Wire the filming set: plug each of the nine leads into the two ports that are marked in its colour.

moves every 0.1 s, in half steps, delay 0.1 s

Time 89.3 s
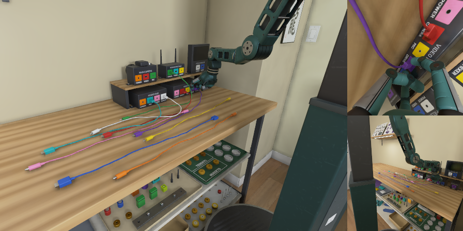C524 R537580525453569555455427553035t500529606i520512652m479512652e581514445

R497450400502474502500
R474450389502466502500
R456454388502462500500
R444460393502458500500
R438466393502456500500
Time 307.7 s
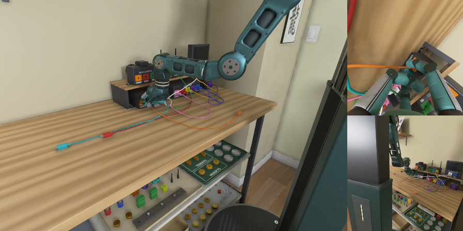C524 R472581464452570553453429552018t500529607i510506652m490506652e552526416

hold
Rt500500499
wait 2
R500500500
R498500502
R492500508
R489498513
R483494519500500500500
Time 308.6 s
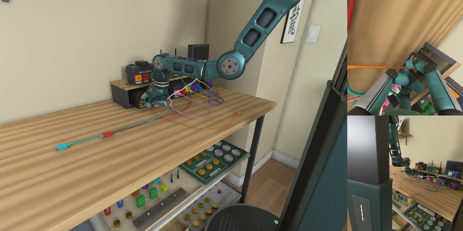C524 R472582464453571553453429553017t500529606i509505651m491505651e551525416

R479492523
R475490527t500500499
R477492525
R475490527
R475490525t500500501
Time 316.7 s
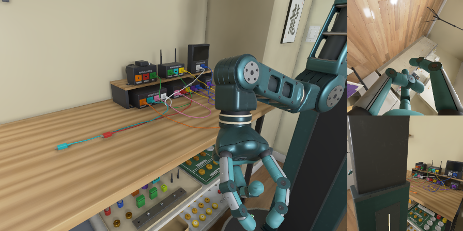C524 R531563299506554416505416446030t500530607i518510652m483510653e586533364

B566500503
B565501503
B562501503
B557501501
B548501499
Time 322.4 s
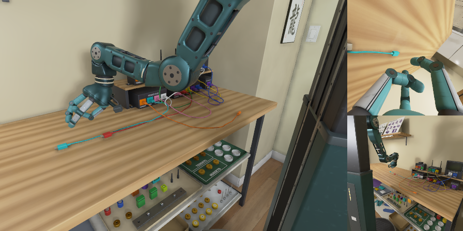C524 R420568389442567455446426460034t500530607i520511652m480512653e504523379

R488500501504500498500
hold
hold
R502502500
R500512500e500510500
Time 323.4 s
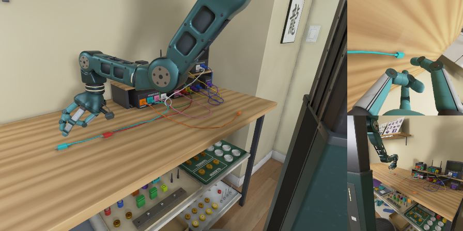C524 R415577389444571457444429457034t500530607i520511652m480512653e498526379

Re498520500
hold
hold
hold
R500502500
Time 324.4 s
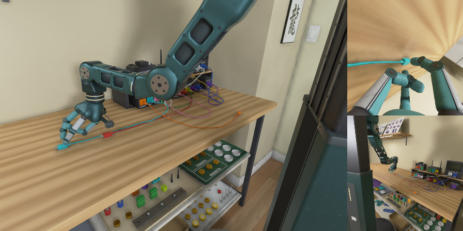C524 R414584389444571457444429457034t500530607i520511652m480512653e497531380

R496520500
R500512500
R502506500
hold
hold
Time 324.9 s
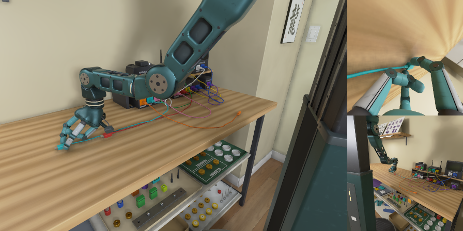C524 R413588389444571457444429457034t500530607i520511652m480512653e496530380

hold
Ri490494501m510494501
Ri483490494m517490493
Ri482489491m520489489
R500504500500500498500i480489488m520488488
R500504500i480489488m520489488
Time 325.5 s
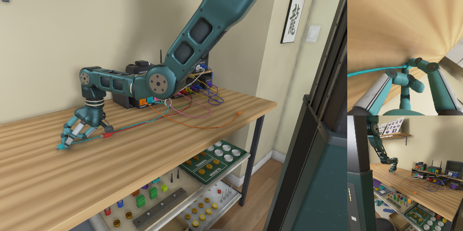C524 R413588389444570457444429457025t500530607i514508653m486508652e496530380

Rm519489487
hold
Ri480489488
Rm519489488
hold
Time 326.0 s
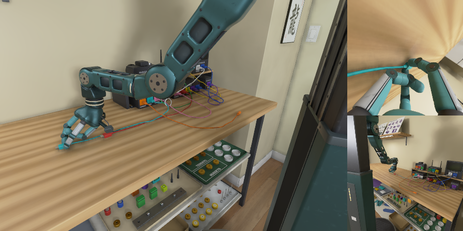C524 R413588389444571457444429457024t500530607i514508652m487508651e496530380

hold
R507474510500504502500
R513446525502510504500
R523426555505518510500
R532422582505524512500
R539426600505528512500
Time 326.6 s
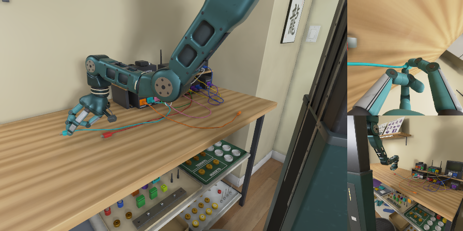C524 R417577397437569464443428461024t500529607i514508652m487508651e500532380

R544434608505528512500
R550440609505530512500
R556446609505530510500
R562452607507532510500
R566454607506532508500
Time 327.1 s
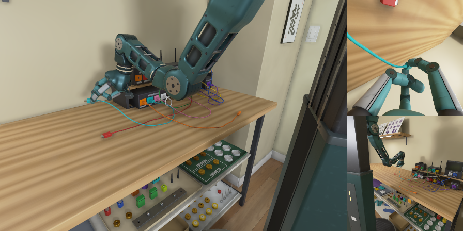C524 R429560427423563486442423473024t500530606i514508652m487508651e508534388

R572458604504532506500
R574462604504532506500
R577466600504532506500
R583468598504534504500
R589472595502534504500
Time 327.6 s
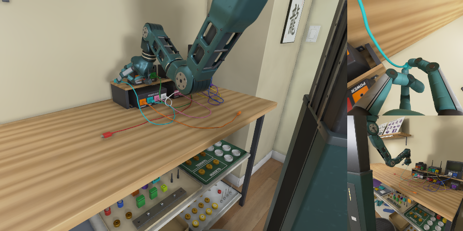C524 R449549455420558512441420488024t500530607i514508652m487508651e516533397

R591476593502534502500
R595480591500532502500
R599484589500532500500
R603488585498534500500
R604490580496534500500
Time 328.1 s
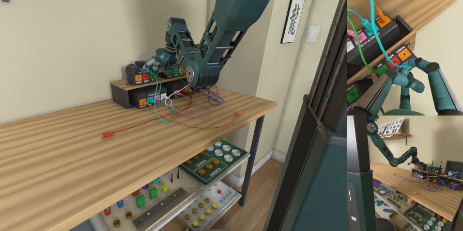C524 R474544480426557536441419505024t500530607i514508652m487508651e525530406

R606494578494534500500
R610500576492534498500
R610508572490534499500
R608514570488534499500
R598528565482532499500
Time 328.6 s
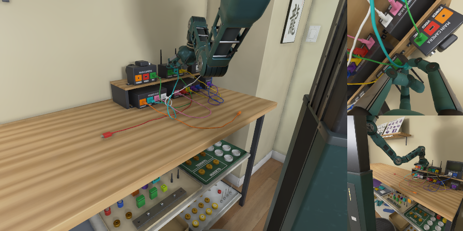C524 R503544502440560553446421529024t500530606i514508652m487508651e535525416

R577538558478530497500
R537538546482520497500
R498530534488510497500
R485520519492504498500
R490508509
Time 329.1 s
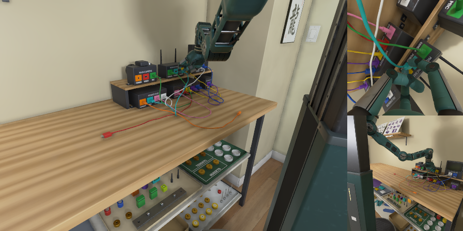C524 R515553515451569553452428550024t500530607i514508652m487508651e539513427

R496502502
hold
hold
hold
R494502506498496500500
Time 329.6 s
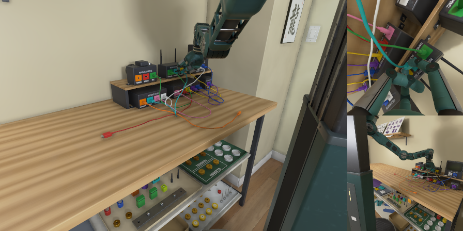C524 R514553515451570552452428551024t500530607i514508652m487508651e538511429

R491502511498492500500
R491500511
R494500508
R494500508
R492498508
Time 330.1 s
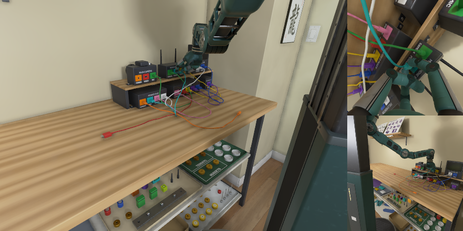C524 R512554517449570550450429549024t500530606i514508652m487508651e538507431

R490500509
R491500511
hold
R492500508
hold
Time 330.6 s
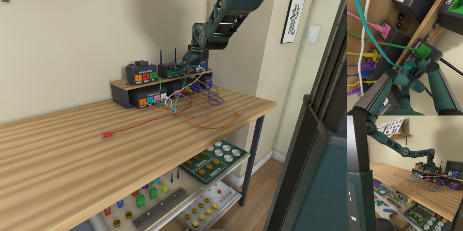C524 R511554518449570550450429550024t500529607i514508652m487508651e537504433

hold
hold
R490500509502500500500
R489500513504500502500
R487500513
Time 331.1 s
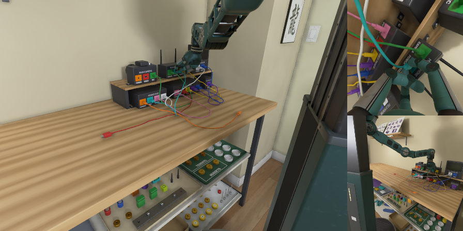C524 R511553519449570550450429549024t500530607i514508652m487508651e537504433

R487502513
R487502515
hold
hold
hold
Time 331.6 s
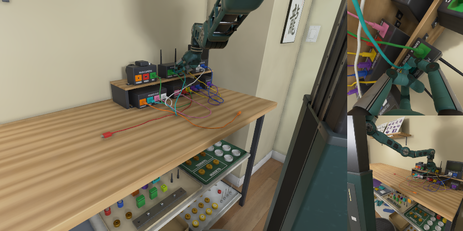C524 R511553520448569551451428549024t500530606i514508652m487507651e537503434

hold
hold
hold
hold
Ri510506499m490505498
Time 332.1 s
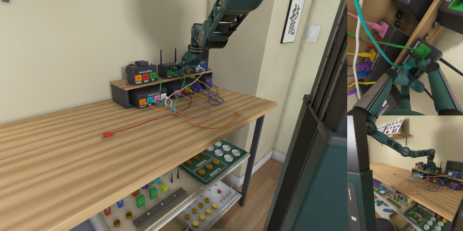C524 R510554520449569551451428549024t500529607i514508652m487507651e537503434

Ri509505498
Ri509505498m491505498
Ri508505500m490506501
Ri502501502m497502503
Ri499499502m500500503
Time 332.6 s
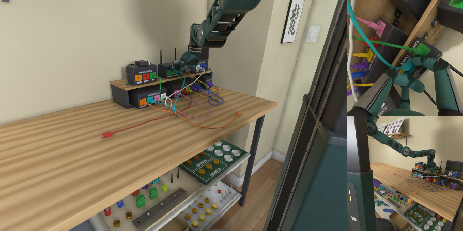C524 R509554521449569551451428548041t500530606i525514650m476514649e536502434

Ri497498502m503498503
hold
hold
hold
Rm500500499
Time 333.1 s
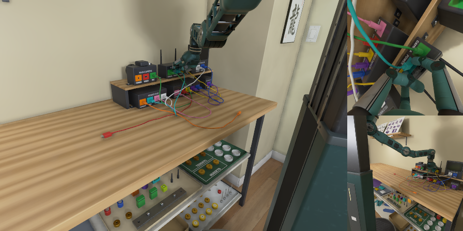C524 R509554521449569551451428548037t500529607i522513652m478513653e536502434

hold
R500498500
R498490500e500492500
R498476500m500500501e500476500
R500460500e500462500
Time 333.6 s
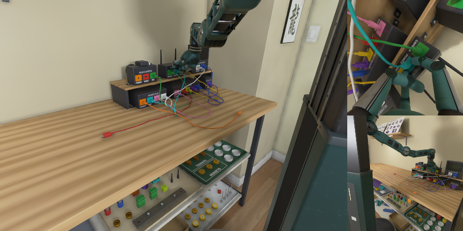C524 R509552521449569551451427548037t500530607i522513652m478513652e536502434

R502450498e500458500
R500448498m499501500e500458500
R500456500e500458500
R500462500e500460500
R500460500e500460500
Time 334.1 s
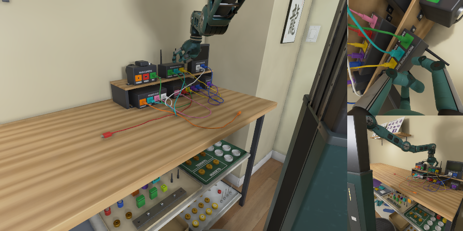C524 R509540521449569551451428548037t500530607i522513652m478513652e536491434

R500460500e500460500
R500460500e500460500
R500470500m501500500e500460500
R500486500e500472498
hold
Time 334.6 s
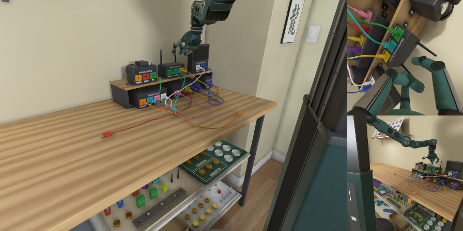C524 R509530521449569551451427548037t500530607i522513652m478513652e536481434

hold
hold
hold
R507482480506494502500
R510468455510488501500
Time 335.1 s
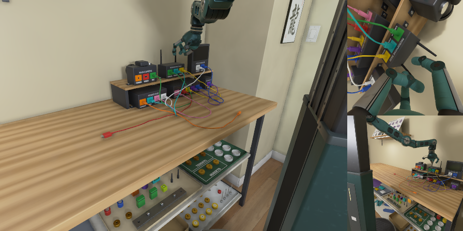C524 R509530521448569551451427548037t500530607i522513652m478513652e536479434

R486478427512476499500
R451494409514464499500
R425510400512458499500
R415518402508458498500
R415524406506458498500
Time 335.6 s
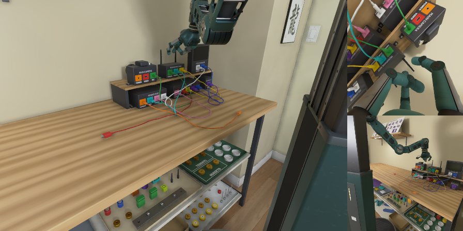C524 R499528499435564542441423525037t500530606i522513652m478513652e535499419

R417530408504458498500
R419532408502460498500
R419534408502460498500
R421538406500460498500
R425542406498460498500
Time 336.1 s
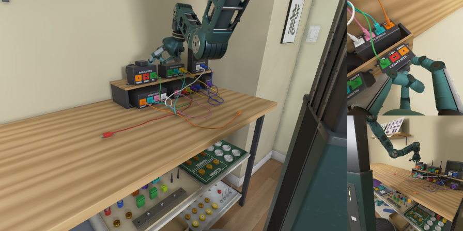C524 R477536474426565518434425498037t500530607i522513652m478513652e528509406

R429546406498460498500
R431548406498462496500
R437550403496462496500
R441554401496462496500
R445558403496462496500
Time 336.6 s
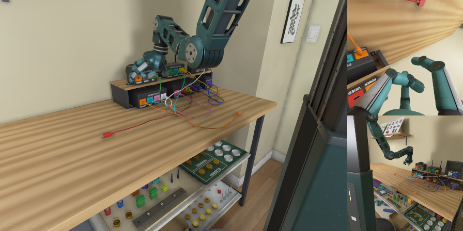C524 R459549447426567490436426477037t500529607i522513652m478513652e523513395

R449562401496464494500
R455566402494464494500
R463572404494466492500
R471574413494470492500
R480572427496476494500
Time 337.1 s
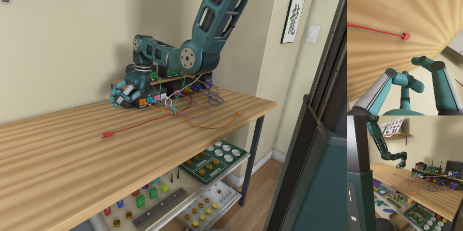C524 R448567420438570464442429460037t500530607i522513652m478513652e519516386

R489562449498484496500
R498550468498492498500
R501532486
R500516496500498500500
hold
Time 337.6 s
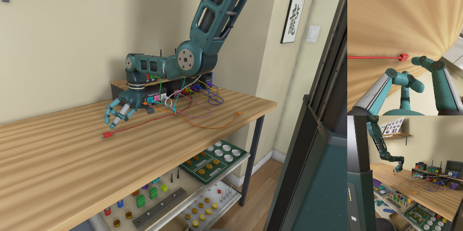C524 R446580409444570456445429456037t500530607i522513652m478513652e517516383

R500500500
hold
hold
R494512498500498500500
R490524497500496498500
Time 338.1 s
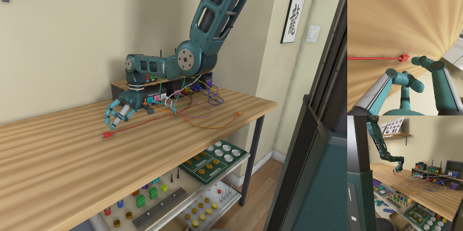C524 R446581409445570456445429455037t500530607i522513652m478513652e516516383

R490530497500494498500
R494528496
R498522498
R500514500
hold
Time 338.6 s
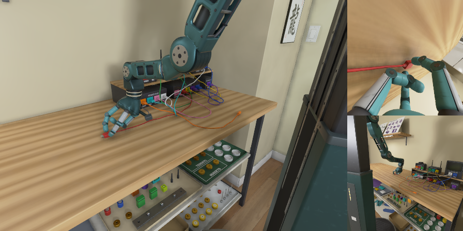C524 R444588408447571454446429454037t500530607i522513652m478513652e513514386

R500502500
hold
hold
Ri491495500m509495500
Ri483490494m516491494
Ri483490493m517490493
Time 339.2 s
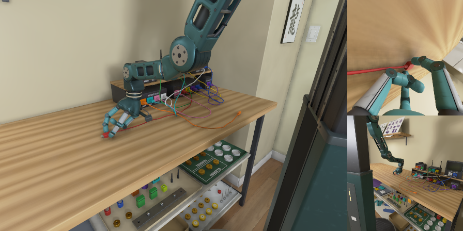C524 R444588409447571454446430454035t500530607i521512653m480512653e513514386

Ri481489489m519489489
Ri480489488m520489488
hold
hold
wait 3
R499472516500508500500
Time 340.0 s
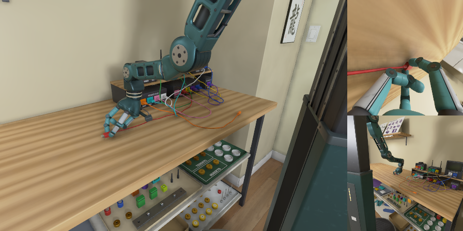C524 R444588409447571454446430454027t500530607i516509652m484509652e513514386

R500442534502518502500
R505422562502536502500
R517416583502550502500
R529418601502562504500
R540426602502566504500
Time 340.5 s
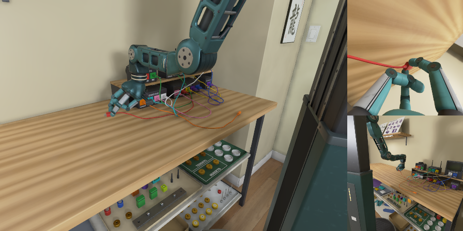C524 R446571424435571473436429470028t500530606i516509652m484509652e517515386

R550434601502568504500
R556440601502568504500
R565450597502568504500
R571454592500568504500
R577464588498570504500
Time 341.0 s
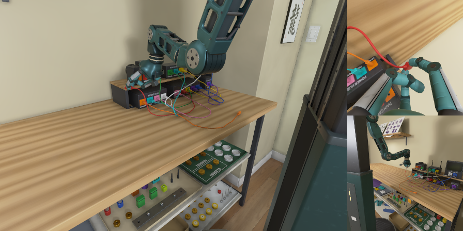C524 R460555452430568519432427512027t500530607i516509652m484509652e523516389

R577472588498568504500
R571488584496564502500
R554502579496556500500
R524514565494538498500
R495516548496520498500
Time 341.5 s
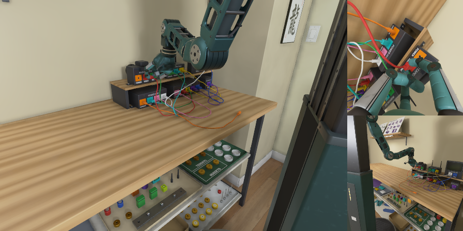C524 R478551475449568552451427548027t500529607i516509652m484509652e526514394

R485512527498508498500
R491506513498502498500
hold
R500498500500500500500
hold
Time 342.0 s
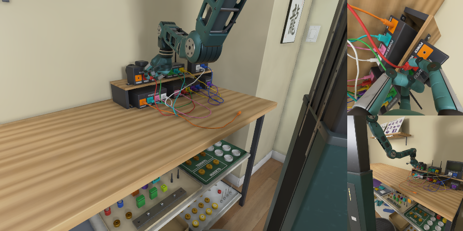C524 R476553481453570553453429552027t500530607i516509652m484509652e523510400

hold
R494500506500498498500
R491502513
R491500513500498500500
R494500508498498500500
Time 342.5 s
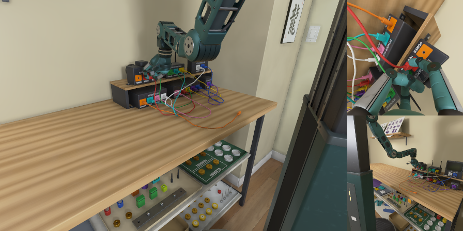C524 R475554482453571553452429552027t500530607i516509652m484509652e522509402

R494498508
R492500508
R490500509
R491500511
hold
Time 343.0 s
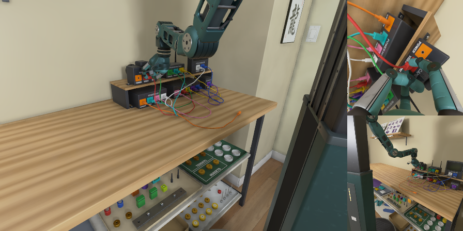C524 R473553484452571552452430553027t500530607i516509652m485509651e521507404

R492500508
hold
hold
R493498510496500496500
R491494513492498492500
R491494515492492492500
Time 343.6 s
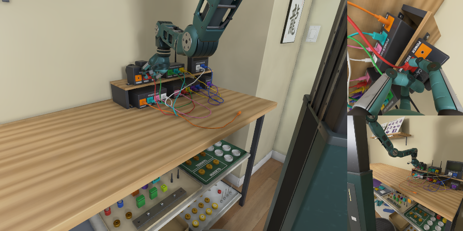C524 R473553484453572551451431553027t500529607i516509652m485509651e520506406

R493500514498490496500
R495510512517492515500
R494520508534498530500
R490514505529510526500
R486502505511520509500
